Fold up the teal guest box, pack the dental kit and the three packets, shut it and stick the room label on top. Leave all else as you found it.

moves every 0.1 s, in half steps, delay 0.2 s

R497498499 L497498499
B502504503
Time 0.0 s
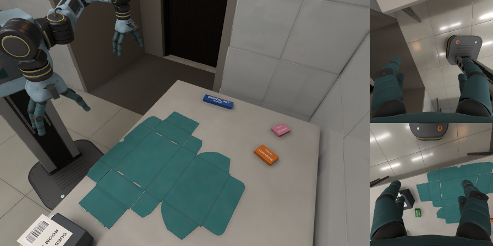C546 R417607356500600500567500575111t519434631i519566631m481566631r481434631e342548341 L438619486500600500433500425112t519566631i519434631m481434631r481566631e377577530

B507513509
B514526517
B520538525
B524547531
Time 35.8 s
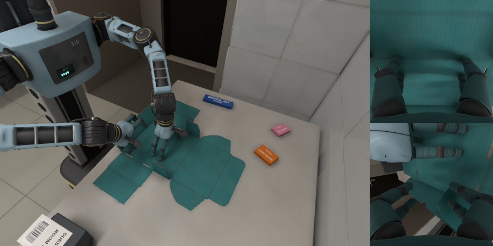C546 R462651377536570561464571439064t519460624i519540624m481539624r481460624e371592325 L489668380500600500449500414112t518566631i519434631m481434632r481566631e468596451

R475524422495500503500t500514487i500487487m500487487r500513487
R470540406490500506500i500488488r500512488e474508495 Lr500492503
R465550393486500508500t500510491i500491491m500491491r500509491e476510495
R459550387484500509500t500508495i500492495m500492495r500508495e479508496
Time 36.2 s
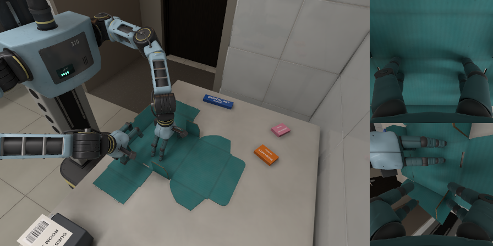C546 R460652366536571560464570439052t519465619i519534619m481534619r481466618e366594324 L489668380500600500449500414112t518566631i519434631m481434631r481566631e468596451

R450546388484500509500t500500499i500499500m500500499r500501500e472508496
R443542387486500508500t500504498i500494497m500494497r500506497e467508496 Lt501498502
R441540396487500510500t500503499i500496499m500496499r500504499e470510497
R444538405489500509500t500507496i500490494m500490494r500510494e476508498
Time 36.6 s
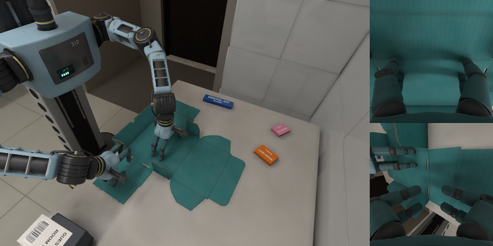C546 R453660348533577555461564434030t519477610i519524610m481524610r481476610e362595323 L489668380500600500449500414112t518566631i519434631m481434631r481566631e468596451

R462542434t500511493i500485490m500484490r500515490 Lm500508503
R480544463495500503500t500502499i500496498m500496498r500504498 Lr500492503
R495534487t500498502i500504503m500504503r500496503 Lt500498500
R500520496r500492506
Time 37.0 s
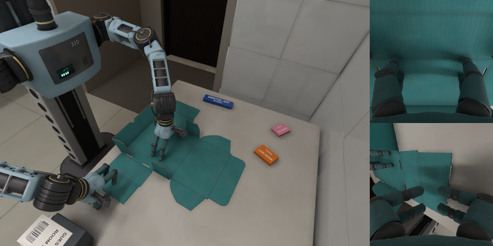C546 R444667332530581550458559431017t519482607i519516606m481516606r481484606e358597322 L489668380500600499449499414112t519566632i519434631m481434631r481566631e468596452

Rm500506504
Lt500498500
hold
hold
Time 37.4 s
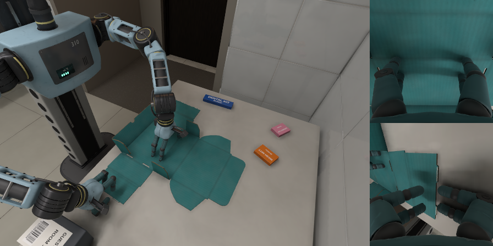C546 R443671330530582549458558430021t519481609i519518608m481518608r481482608e358598322 L489668380500600499449500414112t519566631i519434631m481434631r481566631e468596451

R508502514i500501501
R514502524i500502501m500502501
R517502529
R514502524 Lr500492502
R510500517i500501501
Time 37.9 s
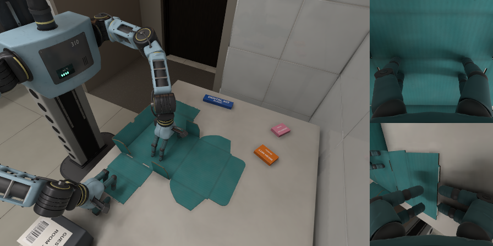C546 R443671331530582549458557430022t519480609i519519609m481519608r481481609e359598322 L489668380500600500449500414112t519566631i519434631m481434631r481566631e468596451

Rm500500501
R508500514 Lm500509504
R508498514i500498501m500498501
R508496514i500497501m500497501 Li500508503m500510504
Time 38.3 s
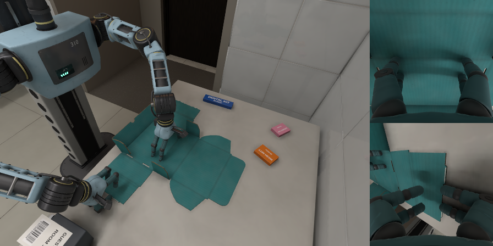C546 R444670333530582549458557429025t519480609i519522609m481522609r481481609e359598322 L489669380500600500449500414112t519565631i519433631m481433631r481565631e468596451

R510494513i500496501m500496501 Lt499499501i500509503
R510492513i500495500m500494500 Lr500494503
R510490513i500493499 Lm500511504
R511486515503500498500i500492498m500492498 L497520502
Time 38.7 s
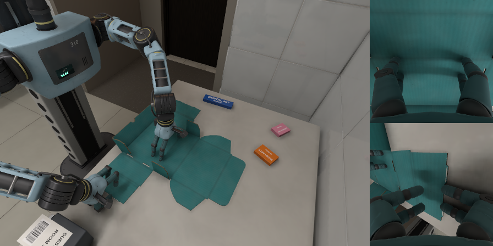C546 R445670333530582549458557430027t519480609i519524610m481524610r481481609e359598322 L489668380500600500449500414112t519565631i519433631m481433631r481565631e468596452

R512482516i500491497m500490497 Lm500512503
R514476520i500490497 Lt500501500r500495502
R516472523503498498500i500489496m500489496 Li500509503
R519468528505498497500i500489496m500488496 Lr500496501
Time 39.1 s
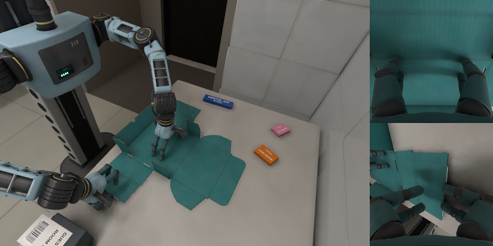C546 R445668334530582549457557430028t519480609i519525611m481525611r481481609e359597322 L489668380500600499449499414112t518565632i519434631m481433631r481564632e468596452

R522466529i500490496 Lt500502499r500497501
R525468534507498496500i500491498 Lr500498500
R525472539i500495500 Lt500503498r500499500
R526476540505500497500i500499503m500499503
